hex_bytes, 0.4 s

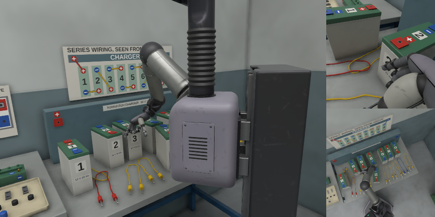R -138 343 973, -6 78 -63, -95 15 28, 61, tips 13 -11 103, 13 89 104, 5 36 63, -8 33 56. Base. Camera 503, -1 22 97, 100 4 0

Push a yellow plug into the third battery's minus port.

A78992CA1802CE27F43E6800800800800800800800800800800800800800800800
